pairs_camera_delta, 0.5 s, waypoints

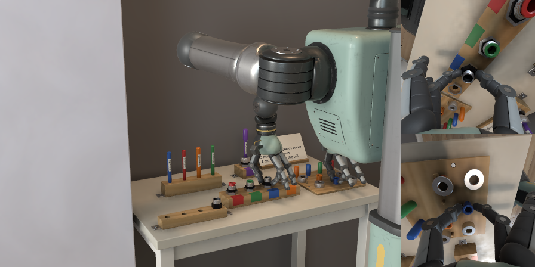R 441 144 1768, 6 98 20, 41 16 -90, 18, tips 0 -19 144, 23 102 129, 0 17 146, -23 103 129. L 206 142 1686, 5 97 24, -81 -10 58, 25, tips 0 23 145, 23 -79 145, 0 -20 146, -23 -79 145. Base. Camera 647, -2 -96 -27

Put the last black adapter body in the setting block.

R: position x=-19 y=-36 z=-17 grip=-18 thumb thumb_x=+0 thumb_y=+6 thumb_z=-1 index index_x=+0 index_y=-2 index_z=+2 middle middle_x=+0 middle_y=-10 middle_z=-3 ring ring_x=+0 ring_y=-4 ring_z=+3 | L: position x=-16 y=-24 z=-21 grip=+11 thumb thumb_x=+0 thumb_y=+6 thumb_z=+0 index index_x=+0 index_y=-22 index_z=-14 middle middle_x=+0 middle_y=-7 middle_z=+0 ring ring_x=+0 ring_y=-22 ring_z=-14 | base forward=+0 left=+0 turn_left=+0.0
